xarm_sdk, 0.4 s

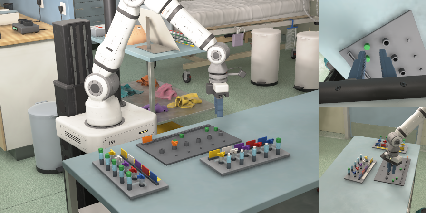R 478 236 947, 2 0 -100, 85 -53 2, 24. Base. Camera 1713 -1031 1604, -74 59 -34, 63 77 -3
arm.set_servo_cartesian([478.3, 235.7, 947.1, 179.1, -0.6, 58.2])
arm.set_gripper_position(187)
base.move(0.0, 0.0, 0.0)

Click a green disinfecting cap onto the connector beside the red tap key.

arm.set_servo_cartesian([462.2, 236.8, 903.6, 179.4, -0.3, 58.3])
base.move(0.1, 0.0, 0.0)
